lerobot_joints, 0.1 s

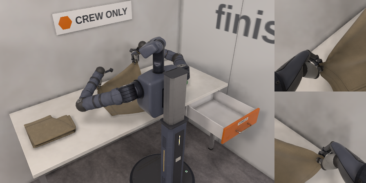R joints 80 40 -63 91 55 -84 45, 650 -208 986, 1 1 -100, 100 -1 1, 0, tips 19 46 122, 21 61 127, 6 56 125, -12 50 122, -27 52 110. L joints 60 44 -53 110 44 -87 50, 579 198 910, 2 0 -100, -100 1 -2, 0, tips 18 -48 121, 23 -62 126, 4 -56 125, -13 -51 122, -28 -53 110. Torso joints 610. Base. Camera -1028 855 1877, 72 -46 -51, -56 -83 -4
{"right_j1.pos": 80.2, "right_j2.pos": 40.2, "right_j3.pos": -63.3, "right_j4.pos": 91.0, "right_j5.pos": 55.2, "right_j6.pos": -83.6, "right_j7.pos": 44.9, "right_grip.pos": 0, "right_thumb_x.pos": 18.8, "right_thumb_y.pos": 46.1, "right_thumb_z.pos": 121.7, "right_index_x.pos": 21.2, "right_index_y.pos": 60.6, "right_index_z.pos": 126.9, "right_middle_x.pos": 5.7, "right_middle_y.pos": 55.7, "right_middle_z.pos": 125.5, "right_ring_x.pos": -12.1, "right_ring_y.pos": 49.6, "right_ring_z.pos": 121.9, "right_little_x.pos": -27.3, "right_little_y.pos": 51.5, "right_little_z.pos": 109.6, "left_j1.pos": 60.3, "left_j2.pos": 44.5, "left_j3.pos": -52.9, "left_j4.pos": 109.9, "left_j5.pos": 44.1, "left_j6.pos": -87.0, "left_j7.pos": 50.1, "left_grip.pos": 0, "left_thumb_x.pos": 18.0, "left_thumb_y.pos": -47.7, "left_thumb_z.pos": 120.7, "left_index_x.pos": 22.8, "left_index_y.pos": -61.6, "left_index_z.pos": 126.4, "left_middle_x.pos": 4.3, "left_middle_y.pos": -56.0, "left_middle_z.pos": 124.8, "left_ring_x.pos": -12.6, "left_ring_y.pos": -51.4, "left_ring_z.pos": 121.9, "left_little_x.pos": -28.1, "left_little_y.pos": -53.4, "left_little_z.pos": 109.6, "t1.pos": 609.8, "forward.pos": 0.0, "left.pos": 0.0, "turn_left.pos": 0.0}

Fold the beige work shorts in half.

{"right_j1.pos": 81.1, "right_j2.pos": 42.4, "right_j3.pos": -62.1, "right_j4.pos": 96.6, "right_j5.pos": 56.1, "right_j6.pos": -86.9, "right_j7.pos": 47.2, "right_grip.pos": 0, "right_thumb_x.pos": 21.1, "right_thumb_y.pos": 79.8, "right_thumb_z.pos": 100.2, "right_index_x.pos": 19.4, "right_index_y.pos": 30.5, "right_index_z.pos": 112.8, "right_middle_x.pos": 5.2, "right_middle_y.pos": 42.8, "right_middle_z.pos": 119.0, "right_ring_x.pos": -12.1, "right_ring_y.pos": 49.6, "right_ring_z.pos": 121.9, "right_little_x.pos": -27.2, "right_little_y.pos": 51.5, "right_little_z.pos": 109.6, "left_j1.pos": 60.4, "left_j2.pos": 45.6, "left_j3.pos": -52.2, "left_j4.pos": 113.0, "left_j5.pos": 44.6, "left_j6.pos": -88.8, "left_j7.pos": 51.3, "left_grip.pos": 0, "left_thumb_x.pos": 21.0, "left_thumb_y.pos": -79.6, "left_thumb_z.pos": 99.7, "left_index_x.pos": 19.2, "left_index_y.pos": -33.2, "left_index_z.pos": 113.7, "left_middle_x.pos": 4.4, "left_middle_y.pos": -45.7, "left_middle_z.pos": 119.5, "left_ring_x.pos": -12.6, "left_ring_y.pos": -51.8, "left_ring_z.pos": 121.9, "left_little_x.pos": -28.0, "left_little_y.pos": -53.8, "left_little_z.pos": 109.6, "t1.pos": 609.8, "forward.pos": 0.0, "left.pos": 0.0, "turn_left.pos": 0.0}
